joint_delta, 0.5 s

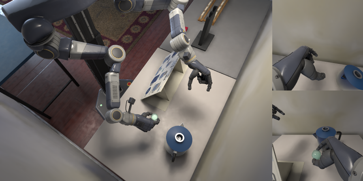R joints -53 60 102 82 -5 -79 -43, 540 -7 160, -10 67 -73, 99 15 0, 20, tips 15 22 124, 14 69 125, 7 44 65, -9 41 57, -21 41 52. L joints 60 71 -91 101 30 -56 109, 605 226 282, 43 -47 -77, -74 -67 0, 47, tips 15 -4 125, 15 -89 126, 6 -43 74, -10 -41 66, -21 -39 59. Torso joints 653. Base. Camera 761 -195 1028, -42 22 -88, 63 77 -11

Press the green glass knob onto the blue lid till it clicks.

R576594426366386672660485t501516496i502484496m500501498r499501499l500500499 L500500500501500500500499t500500500i500499500m500500499r500500499l500500500 B500500500
